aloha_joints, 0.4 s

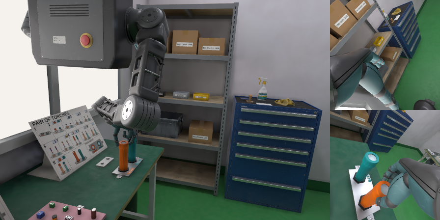R joints -34 8 -50 115 -58 -89 94, 188 -65 154, 0 0 -100, 71 -71 0, 42, tips 17 17 124, 24 73 125, 6 74 126, -11 43 55. L joints 62 -5 -6 73 19 -101 -18, 680 99 589, 0 1 -100, -82 58 0, 96, tips 15 12 123, 21 -106 124, 4 -106 125, -13 -107 122. Torso joints 554. Base. Camera -742 -505 563, 94 24 -22, 26 -97 4
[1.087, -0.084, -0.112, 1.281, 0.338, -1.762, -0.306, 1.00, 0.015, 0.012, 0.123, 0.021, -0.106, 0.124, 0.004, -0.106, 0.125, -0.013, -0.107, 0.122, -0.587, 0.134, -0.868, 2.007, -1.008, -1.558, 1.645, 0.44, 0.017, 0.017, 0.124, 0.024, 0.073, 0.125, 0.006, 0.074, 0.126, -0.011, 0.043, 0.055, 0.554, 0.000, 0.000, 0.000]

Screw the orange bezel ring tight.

[1.087, -0.085, -0.112, 1.281, 0.338, -1.761, -0.306, 1.00, 0.015, 0.012, 0.123, 0.021, -0.106, 0.124, 0.004, -0.106, 0.125, -0.013, -0.107, 0.122, -0.579, 0.189, -0.886, 2.034, -0.981, -1.510, 1.581, 0.64, 0.016, 0.007, 0.124, 0.024, 0.084, 0.125, 0.006, 0.085, 0.126, -0.011, 0.042, 0.060, 0.554, 0.000, 0.000, 0.000]
